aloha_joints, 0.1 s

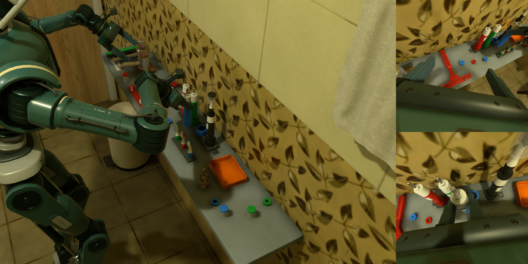R joints 76 40 -95 112 -151 69 82, 542 -125 151, 71 5 -70, 6 -100 -1, 27. L joints 21 57 -21 130 -123 63 12, 461 192 225, 62 -45 -64, -59 -80 -1, 110. Torso joints 457. Camera 48 -1097 1003, 36 65 -67, 88 -48 0
[0.367, 0.992, -0.372, 2.277, -2.149, 1.093, 0.215, 1.00, 1.318, 0.699, -1.651, 1.953, -2.635, 1.211, 1.437, 0.24, 0.457]

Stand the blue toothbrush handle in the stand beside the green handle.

[0.367, 0.991, -0.372, 2.277, -2.149, 1.093, 0.215, 1.00, 1.319, 0.701, -1.644, 1.907, -2.621, 1.179, 1.412, 0.00, 0.457]
